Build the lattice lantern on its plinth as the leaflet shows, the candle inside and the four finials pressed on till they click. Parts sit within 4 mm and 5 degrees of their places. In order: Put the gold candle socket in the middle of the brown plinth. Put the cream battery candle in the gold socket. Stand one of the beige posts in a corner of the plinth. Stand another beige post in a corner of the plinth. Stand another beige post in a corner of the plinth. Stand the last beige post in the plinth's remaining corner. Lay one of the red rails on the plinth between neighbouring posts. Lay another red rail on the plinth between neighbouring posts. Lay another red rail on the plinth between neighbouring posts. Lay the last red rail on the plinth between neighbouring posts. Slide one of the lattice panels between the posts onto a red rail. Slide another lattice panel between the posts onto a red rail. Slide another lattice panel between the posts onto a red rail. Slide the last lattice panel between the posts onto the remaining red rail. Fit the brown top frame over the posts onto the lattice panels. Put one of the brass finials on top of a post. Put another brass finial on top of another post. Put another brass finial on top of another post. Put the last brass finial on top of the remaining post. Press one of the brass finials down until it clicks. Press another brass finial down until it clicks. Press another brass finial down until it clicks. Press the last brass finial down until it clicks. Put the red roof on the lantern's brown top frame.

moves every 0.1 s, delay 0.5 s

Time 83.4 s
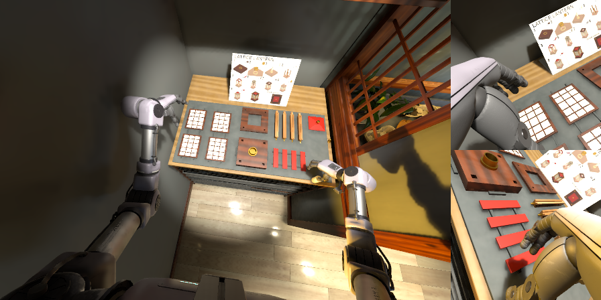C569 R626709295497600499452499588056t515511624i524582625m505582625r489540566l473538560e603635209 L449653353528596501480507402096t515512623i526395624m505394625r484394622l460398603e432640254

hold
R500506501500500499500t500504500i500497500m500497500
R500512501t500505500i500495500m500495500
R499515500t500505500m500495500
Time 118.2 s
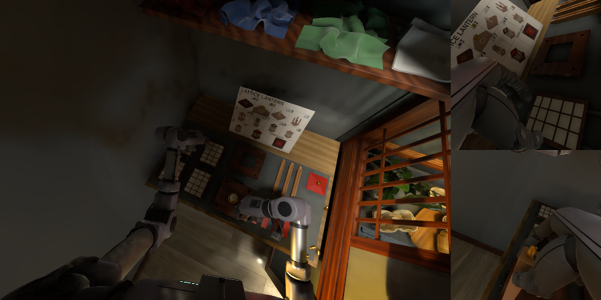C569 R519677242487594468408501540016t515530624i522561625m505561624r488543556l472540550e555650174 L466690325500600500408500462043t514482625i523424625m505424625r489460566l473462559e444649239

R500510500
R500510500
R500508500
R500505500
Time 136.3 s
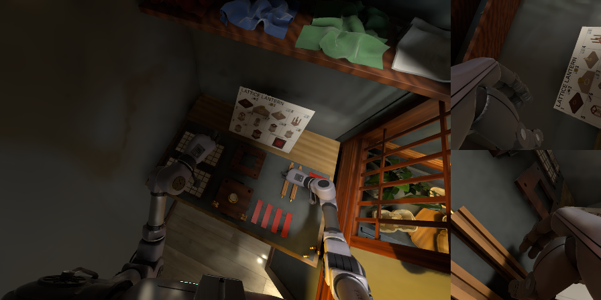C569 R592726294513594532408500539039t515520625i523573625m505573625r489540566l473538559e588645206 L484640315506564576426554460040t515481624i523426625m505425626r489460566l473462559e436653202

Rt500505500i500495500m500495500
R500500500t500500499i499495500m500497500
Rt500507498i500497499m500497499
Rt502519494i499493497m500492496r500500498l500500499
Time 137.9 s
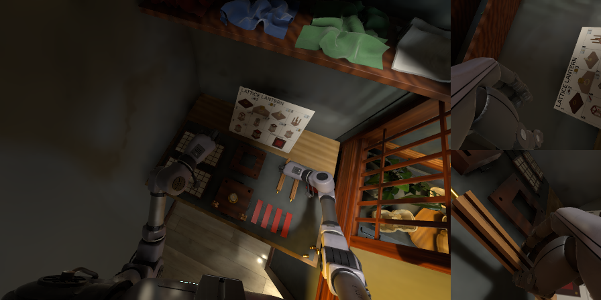C569 R581717301500596526411488544015t515532624i522562625m505562625r489540560l473538554e586645210 L484640315506564576426554460041t515481624i523425625m505425626r489460566l473462559e436653202

R448470524492500512500
R447470524491500511500
R447469524491501509500
R447468524492501508500
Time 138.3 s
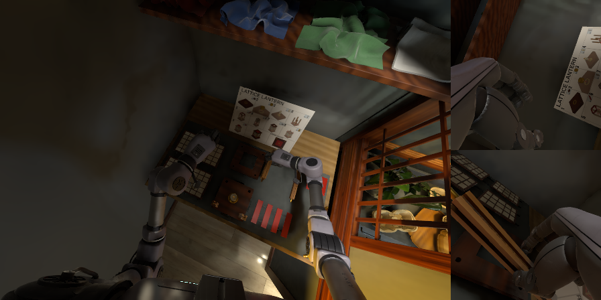C569 R557704312475596515419471551015t515532624i522562625m505562625r488541557l473539552e578646221 L484640315506564577426554460042t515481624i523425625m505425626r489460566l473462559e436653202

R448468523492501507500
R448468521491502506500
R449467520488504507500
R454470518487506507500
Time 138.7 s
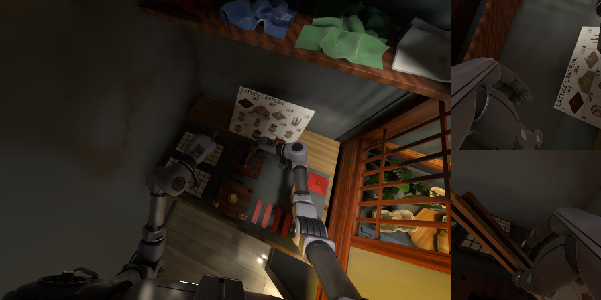C569 R536693321459591504425464555015t515532624i522562625m505562625r488542556l472540552e566644233 L484640315506564577426554460042t515481624i523425625m505425626r489460566l473462559e436653202

R466476513489506505500
R479484507492505504500
R490492503495503503500
R497498501
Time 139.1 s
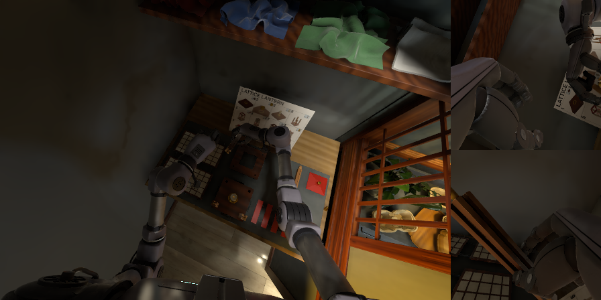C569 R509677332448585492431464562015t515532624i522562625m505562625r488542556l472540552e554639245 L484640315506564577426554460042t515481624i523425625m505425626r489460566l473462559e436653202

hold
R500500500501500500500
L500501501t500498500i500502500m500502500
L500503504499499499500t500495500i500505500m500506500
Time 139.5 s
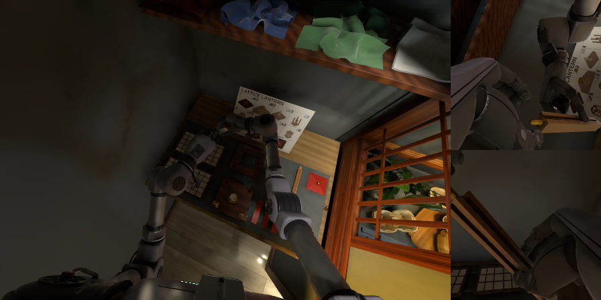C569 R493666337440578482439470573015t515532624i522562625m505562625r488542556l472540552e546634251 L484640315506564577426554460042t515481624i523425625m505425626r489460566l473462559e436653202

L500506508498498498500
L500509513498497496500t500496500i500505500m500506500
L499511516498496495500t500496500i500505500m500506500
L499508513498496496500i500505500m500506500
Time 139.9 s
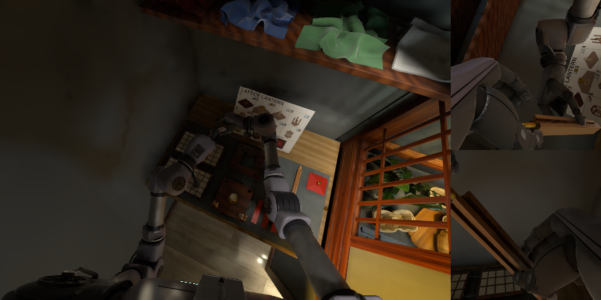C569 R492665337439577482440470574015t515532624i522562625m505562625r488542556l472540552e545634252 L484640315506564576426554460041t515481624i523425625m505425626r489460566l473462559e436653202

L500505507498498497500t500496500i500505500m500506500
L500502503t500496500i500505500m500506500
Lt500496500i500505500m500506500
Lt500501500i500505500m500501499
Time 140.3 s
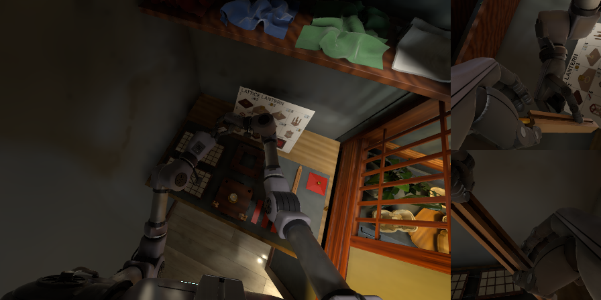C569 R492665337439577482440470574015t515532624i522562625m505562625r488542556l472540552e545634252 L484643318506566575429555457031t515476624i523430625m505431626r489460566l473462559e437653204

Li499505500
Lt501493498i500503499m500505498
Lt502479494i499507497m500511496r500500498l500500498
Lt503469489i499512495m500515494r500500497
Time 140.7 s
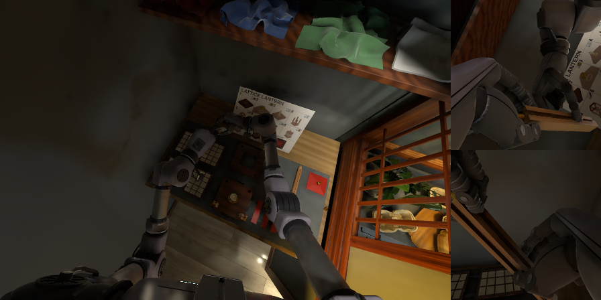C569 R492666337439577482440470574015t515532624i522562625m505562625r488542556l472540552e545634252 L484646322507567574433558453021t515473624i522436625m505438626r489460566l473462559e437653206

Lt503467487i499514494m500516492l500500497
Lt503468488r500500497
Lr500500497l500500498
Rt503522493i499488496m500489495r500501500l500501499 Lt504469488l500500498
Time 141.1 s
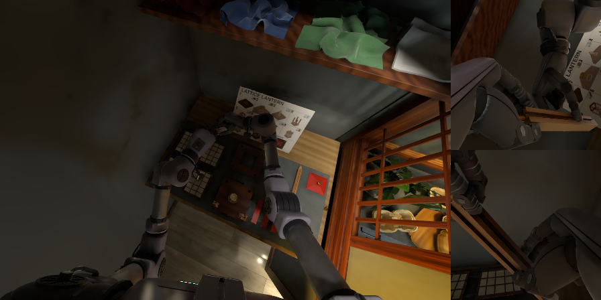C569 R492666337439577482440470574015t515532624i522562625m505562625r488542556l472540552e545634252 L484646322507567574433557453020t515474624i522440626m505440625r489460566l473462559e437653206

R500499500t501508498i500496499m500496499r500501500l500500499 Lr500500497l500500498
Rt500499500i500501500m500501500r500499500l500499500 L500499500
R500499500r500499500l500499501 Lm500517492r500499497l500499498
Ri500501500
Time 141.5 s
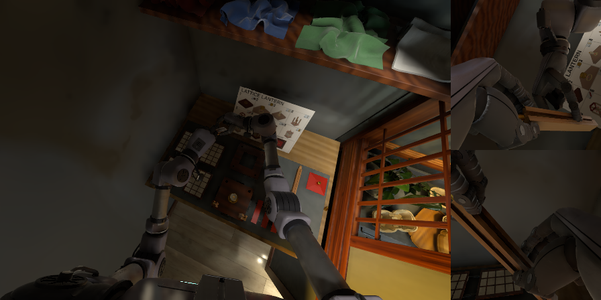C569 R492665337439577482440470574015t515532624i522562625m505562625r488542556l472540552e545634252 L484646322507567574433557453016t514471624i522440625m505440625r489460562l473462556e437653206

Rt500500499m500501500
R501499500t500498500i500503500m500503500 Lr500499499l500499499
R503497501t500494500i501506500m500507500r500499503l500500502
R507494502t500490500i501509500m500509500r500499505l500499505
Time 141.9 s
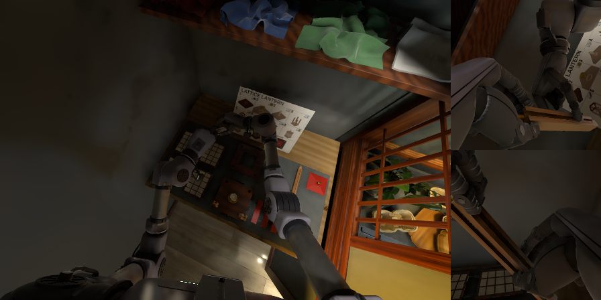C569 R492665337439577482440470574018t515530624i522563626m505563626r488543556l472540551e545634252 L484645322507567574433557453016t514471624i522440625m505440625r489460559l473462554e437653206

R519491501501501500500t500491500i501509500m500509500r500500507 L501501500500500501500r500499499l500499499
R531492497502501501500t500495500m500505500r500499506l500499504 L502503498499501502500
R543499489505501501500r500499505l500499503 L506508492497506507500
R552507483508501500500 L511514485494512513500
R556515477510501497500 L516520476491519518500
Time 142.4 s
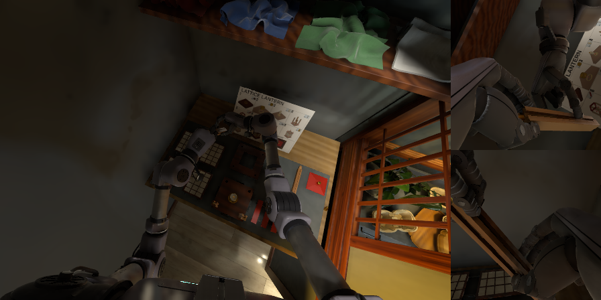C569 R493665337439577482440470574025t515527624i522567626m505567626r488542556l472539552e546634252 L484645322506567574433557453016t515471624i522440625m505440626r488458556l472461552e437653206

R555518474512500494500r500500501l500500501 L519524470489525521500
R552520472512499491500 L519525466488529521500
R553520471512498488500 L519525464488531520500
R553520470512497486500 L517525463488533518500
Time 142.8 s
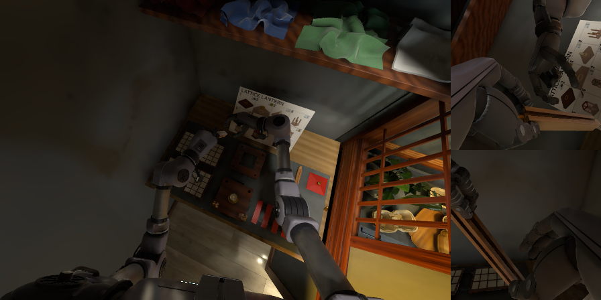C569 R509662335438578488441465573042t515518624i523575626m505575626r489540565l473538558e553637248 L485648320506570571425550456016t515471624i522440625m505440626r488457555l472460551e438653206

R553520469512497484500 L516525463487534515500
R551520469511496482500 L513523468488531511500
R550519470510495480500 L510520474491525507500
R551519469510495478500 L506515483494516504500
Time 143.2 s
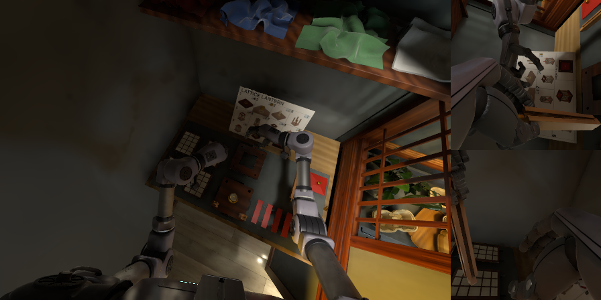C569 R533670324447585502437459566042t515518624i523576626m505575626r489540566l473537559e567644233 L494659306506582556403518484016t515471624i522440625m505440626r488457555l472460551e443653208

R550519468509494478500 L503510492496507502500
R547518470507492478500 L501505498
R544516473506492478500 L500502500
R533511479504494483500 Lt504469488i499514495m500518491
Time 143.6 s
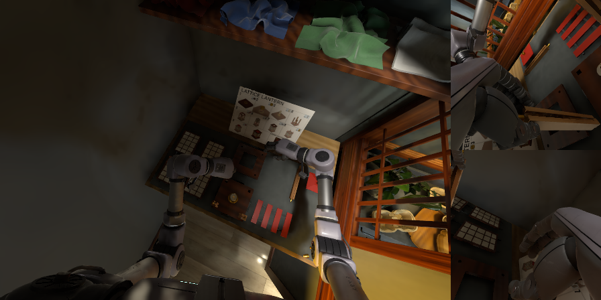C569 R554678313467593515426464557042t515518624i523576626m505575626r489540566l473537560e582646217 L500669291511591540403500525016t515471624i522440625m505440626r488457555l472460551e452653212

R521507486502495488500
R510504494501497494500
hold
hold
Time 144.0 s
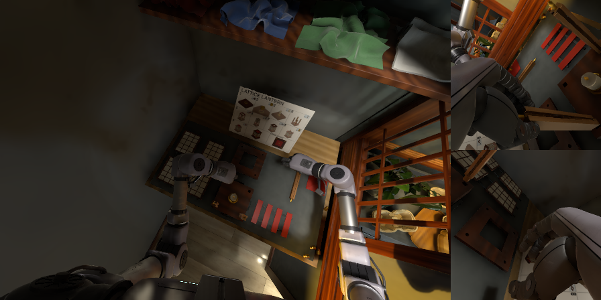C569 R580688298500596528411488543042t515518624i523576626m505575626r489540566l473537560e597641201 L502674286513594532408499540016t515471624i522440625m505441626r488457555l472460551e455652213

hold
L500501500501501500500
L500501500501502500500
L500501500501502500500
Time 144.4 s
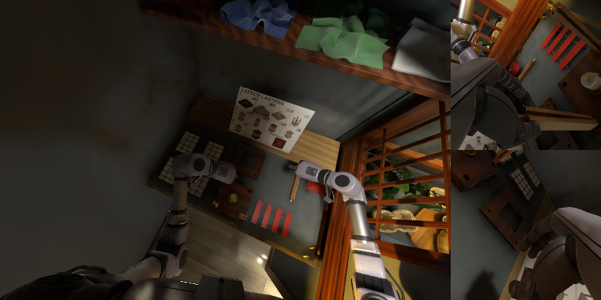C569 R589690293513594532407500537042t515518624i523576626m505575626r489540566l473537560e603637194 L502674286513594532408499540016t515471624i522440625m505441626r488457555l472460551e455652212

hold
L500501500
L500502500
L500502500
L500502500
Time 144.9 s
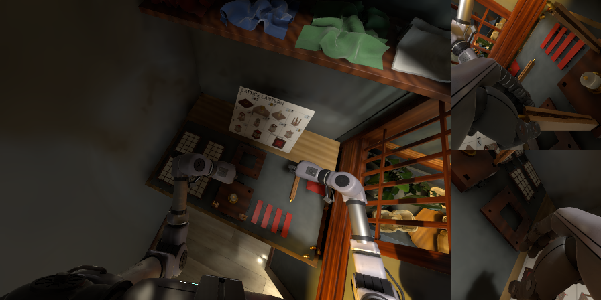C569 R589690293513594532407500538042t515518624i523576626m505575626r489540566l473537560e603637194 L502674286513594533409498541016t515471624i522440625m505441626r488457555l472460551e455652212

hold
hold
hold
L499500500
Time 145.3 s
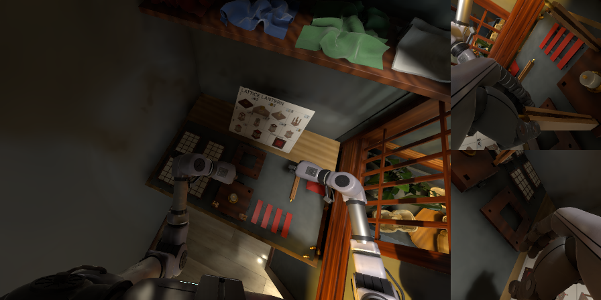C569 R589690293513594532407500538042t515518624i523576626m505575626r489540566l473537560e603637194 L502675287513593533409498542016t515471624i522440625m505441626r488457555l472460551e455652212

L499501500
L500503500
L500504500
L500506500
L500508500
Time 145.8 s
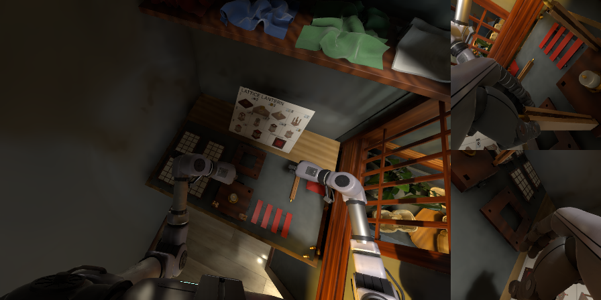C569 R589690293513594532407500538042t515518624i523576626m505575626r489540566l473537560e603637194 L502675287513593533409498542016t515471624i522440625m505441626r488457555l472460551e455652212

L500510500
L500510500
L500508500
L500506500
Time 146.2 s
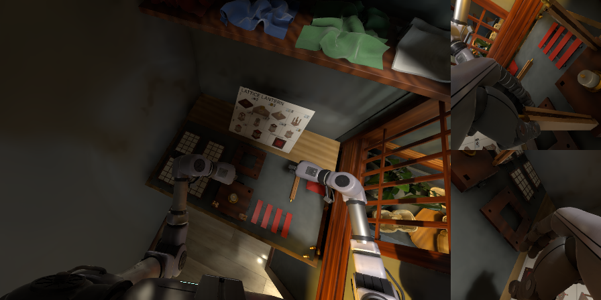C569 R589690293513594532407500538042t515518624i523576626m505575626r489540566l473537560e603637194 L501677287513593533409498542016t515471624i522440625m505441626r488457555l472460551e454653212

Lt503469488m500518490
hold
hold
R503510500499500500500 Lt501484496i499507498m500509496
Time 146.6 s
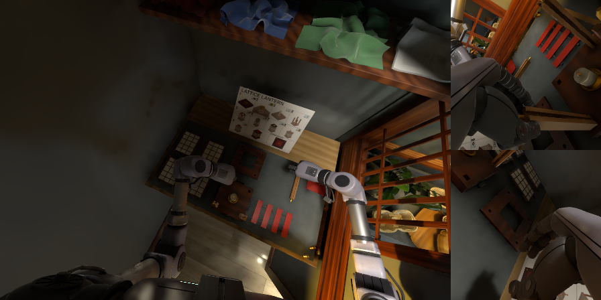C569 R589690293513594532407500538042t515518624i523576626m505575626r489540566l473537560e603637194 L501681287513593533409498542016t515471624i522440625m505441626r488457555l472460551e454653211

R507523500 Lt500499500i500499500m500500501
R513539497499499501500 Lt500501500m500499500
R520550492 Li500499500
R524554489500501500500 L500500500t500500499m500499499
R525551487501503499500 L500498499i500499500
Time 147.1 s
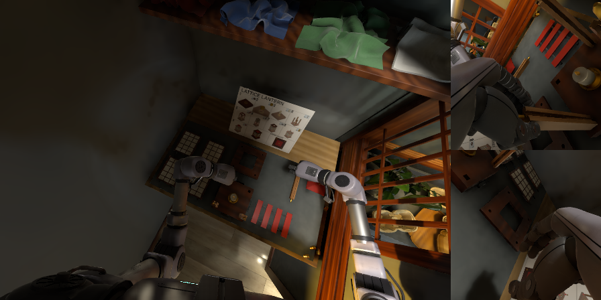C569 R589690293513594532407500538042t515518624i523576626m505575626r489540566l473537560e603637194 L501682287513593533409498542016t515472624i522440625m505441625r488457555l472460551e453653211

R519538491 L499489497t500504500i501495500m500495500r500500501
R511524495501501498500 L498480496500499499500t500507500i501490500m500490500r500502505l500501504
R504511500501501498500 L498471501500494496500t500508500i501490500m500489500r500501505
L499465507499488492500t500504500r500501505l500501504
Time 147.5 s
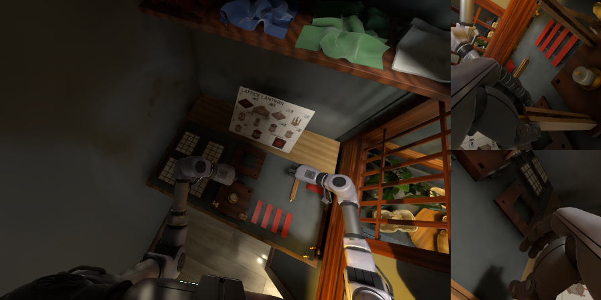C569 R593703292511595530407499537042t515518624i523576626m505575626r489540566l473537560e598640197 L501682287513593533409498542020t515474625i522439625m505439626r488457555l472460551e453653211

L501463516497480486500t500500501r500501505l500501504
L502465525494474480500t500498500r500501505l500501504
L501467529492472477500r500501504l500501503
L500468531490472475500
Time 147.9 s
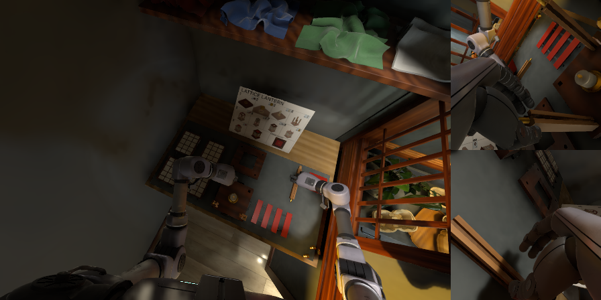C569 R603723288513594531408500539042t515518624i523576626m505575626r489540566l473537560e595642202 L501677286514593534409498541029t515477624i522433625m505434626r488458557l472460552e454653210

L499470530487473473500
L497471529486475472500
L496473528485477471500
L495475526483480471500
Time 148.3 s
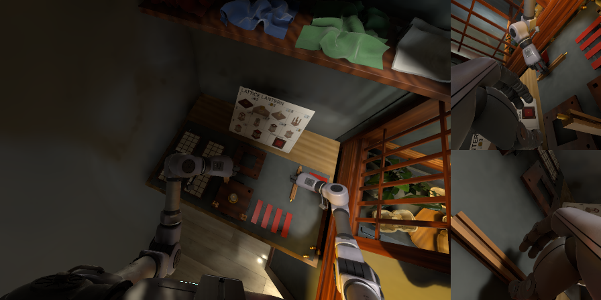C569 R603724288514594531408500539042t515518624i523576626m505575626r489540566l473537560e594642202 L501662292522591534403519514039t515481625i523427625m505426626r489459564l473462558e448653213

L494476525482482470500
R500500500 L493478525482483470500
L493480523482485471500
L493482520483488472500
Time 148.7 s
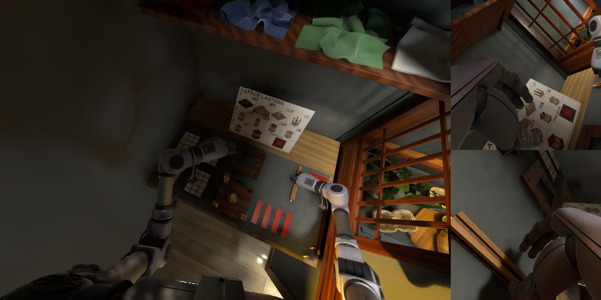C569 R603724288514594531408500539042t515518624i523576626m505575626r489540566l473537560e595642202 L502648305544584531420553470038t515479624i523427625m505426626r489460566l473462559e440653217

L494487515487492478500
L496492510491494486500
L498496505495497493500
L500499502
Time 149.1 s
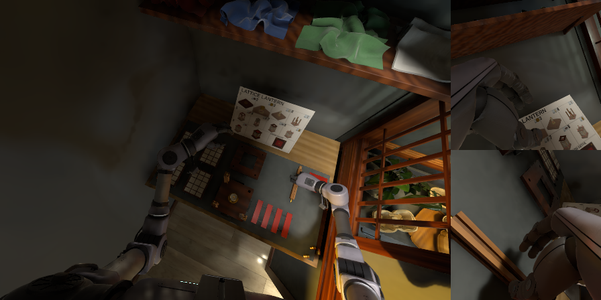C569 R603724288514594531408500539042t515518624i523576626m505575626r489540566l473537560e595642202 L500636315571566526461567436038t515479624i523427625m505426626r489460566l473462559e437653219

hold
hold
R502506502t500501500i500498500m500498500
R503511504t500505500i499495500m500494500
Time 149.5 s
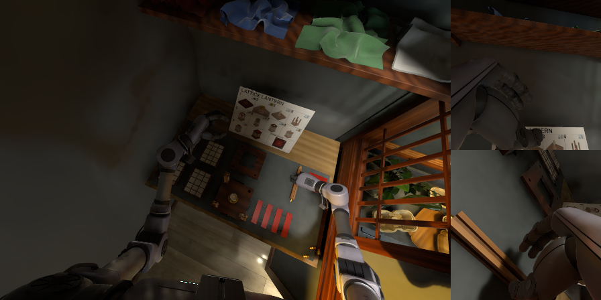C569 R603724288514594531408500539042t515518624i523576626m505575626r489540566l473537560e595642202 L498629322586545524491559420038t515479624i523427625m505426626r489460566l473462559e437653220

R503514506i499495500
R503515506i499494500m500494500
R501510504t500503501i499494500m500494500
R500504501t500503501i499494500m500494500
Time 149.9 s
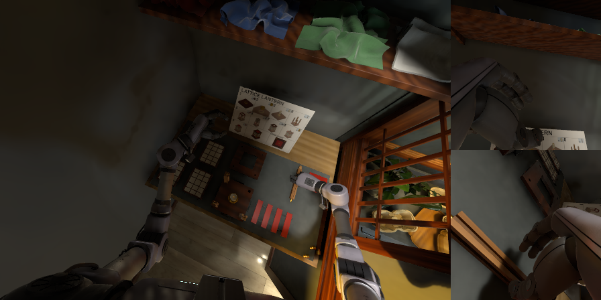C569 R603724288514594531408500539042t515518624i523576626m505575626r489540566l473537560e595642202 L498629322587544524493559419038t515479624i523427625m505426626r489460566l473462559e438653220

Rt500504500i499494500m500494500
R500501500t500507500i499494500m500494500
Rt500507500i499494500m500494500
R500500500t500501500i499494500m500499500
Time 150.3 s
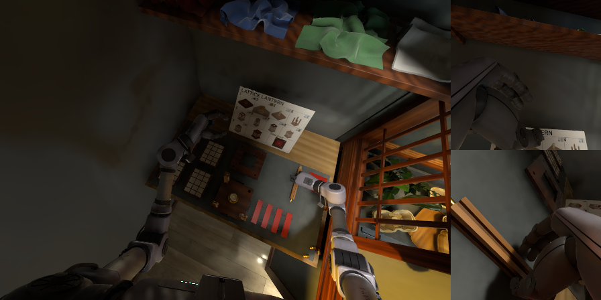C569 R604729290513594531408500539033t515522624i523571626m505570626r489540566l473537560e593642209 L498629322587544524493559419038t515479624i523427625m505426626r489460566l473462559e438653220

Rt501508498i500496499m500496498
Rt502521493i499491496m500491495r500500497l500500498
R501497500t504532488i499486494m500486493
R500492501t504532487i499485494m500485493r500500497l500500497
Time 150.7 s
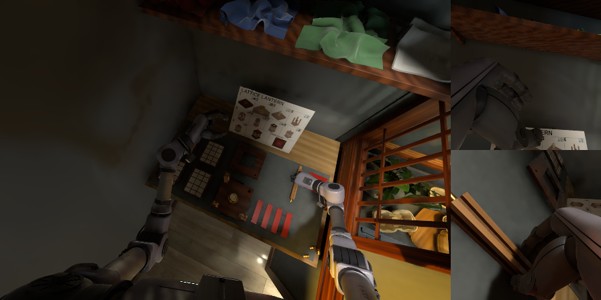C569 R604731290514594531408500539020t515527625i522562626m505562626r489540566l473537560e592642210 L498629322587544524493559419038t515479624i523427625m505426626r489460566l473462559e438653220

R496484503500501501500t503532487i499483493m500484492r500500497
R489476506500503503500r500500497l500500498
R475473514500506506500r500500497l500500498
R462473521499509509500t504531487r500501497l500500498
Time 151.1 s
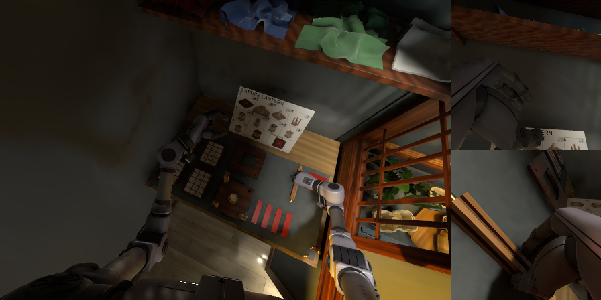C569 R604731290514594531408500539017t515528625i522560626m505560626r489540565l473537559e592642210 L498629322587544524493559419038t515479624i523427625m505426626r489460566l473462559e438653220

R452473527499512512500
R450474529499514513500r500501498l500501498
R450471531500515513500
R452468532502514513500r500501498l500501498
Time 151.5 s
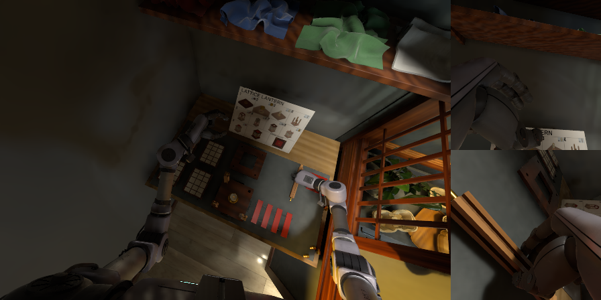C569 R602724292513594531409499541015t514530624i522560625m505560625r489540561l473537556e593642206 L498629322587544524493559419038t515479624i523427625m505426626r489460566l473462559e438653220

R454465531503514513500
R456462529503514514500
R458459527503514515500r500501499l500501499
R459456526504514516500
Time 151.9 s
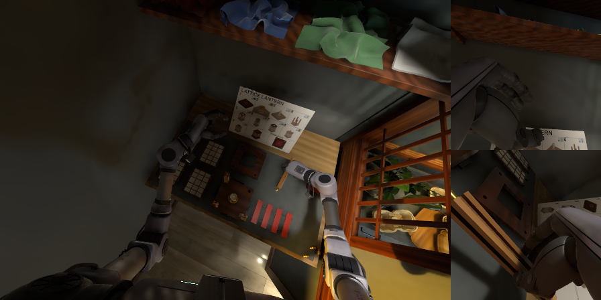C569 R582713302503596528419486557015t514530624i522560625m505560625r488541558l473538554e587645205 L498629322587544524493559419038t515479624i523427625m505426626r489460566l473462559e438653220

R460455523504514518500
R462453520504513519500
R463450518504513521500
R464450517504513522500
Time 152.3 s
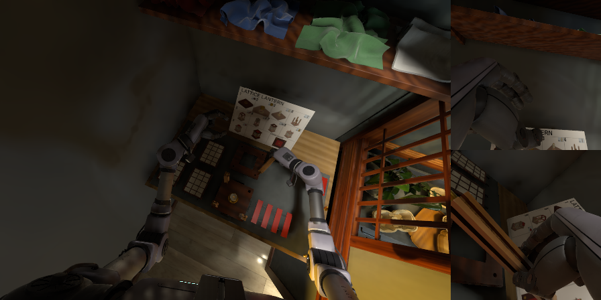C569 R561697316491594532437470572015t514530624i522560625m505560625r488542556l473539552e577649207 L498629322587544524493559419038t515479624i523427625m505426626r489460566l473462559e438653220

R466450514503512523500
R471454511503510521500
R478464508503508517500
R486478505502505511500
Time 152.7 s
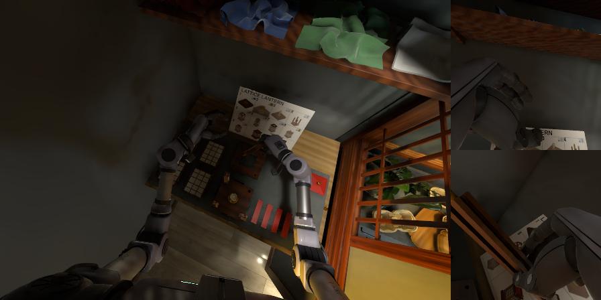C569 R543677327474588540464453580015t514530624i522560625m505560625r488543555l472540551e566651210 L498629322587544524493559419038t515479624i523427625m505426626r489460566l473462559e438653220

R494489502501502506500
hold
hold
hold
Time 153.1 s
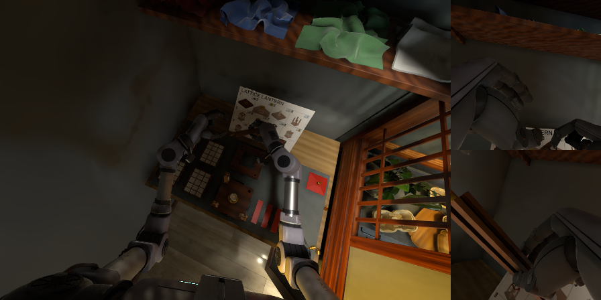C569 R528655333456574551497442582015t514530624i522560625m505560625r488543555l472540551e553652212 L498629322587544524493559419038t515479624i523427625m505426626r489460566l473462559e438653220

hold
hold
R500501500
hold
